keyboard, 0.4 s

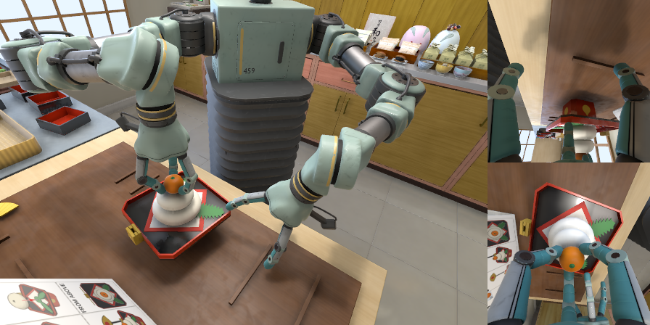R -131 352 353, 0 100 -1, 82 1 57, 32, tips 0 -19 146, 23 13 146, -23 14 146. L 63 446 328, -40 91 14, 15 21 -97, 142, tips 0 82 147, 71 -41 147, -71 -41 147. Base. Camera 515, 3 63 78, 100 -5 0

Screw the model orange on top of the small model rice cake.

R> f10 w1 e4 x15 index -2 -1 -2 middle 1 -1 -1 L> middle 0 1 0
